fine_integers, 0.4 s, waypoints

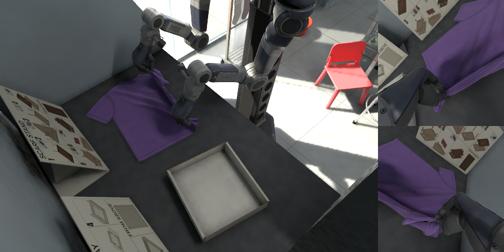R 415 -200 864, -23 4 -97, 96 -16 -23, 0, tips 15 39 122, 22 47 125, 4 46 125, -13 47 122, -27 49 110. L 440 78 817, -22 3 -97, -97 11 22, 0, tips 15 -38 125, 19 -52 126, 3 -51 126, -12 -47 122, -27 -49 110. Base. Camera 841 646 1738, -34 -47 -82, -77 64 -4
41505,-19975,86391,-22575,-19076,2211,0,1472,3936,12248,2181,4701,12459,449,4565,12489,-1265,4688,12194,-2713,4856,10957,44036,7781,81656,19827,-22325,-2589,0,1454,-3782,12460,1946,-5249,12608,295,-5096,12602,-1247,-4708,12155,-2724,-4942,10963,0,0,0

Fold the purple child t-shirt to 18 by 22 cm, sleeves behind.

44672,-20395,84422,-22117,-18687,2904,0,1970,6976,10646,1830,2771,11407,509,3651,11946,-1263,4723,12190,-2703,4853,10957,45053,7688,81008,19157,-21770,-3800,0,1659,-5680,11754,1946,-3813,12018,397,-4516,12332,-1247,-4702,12155,-2731,-4936,10962,0,7,-1
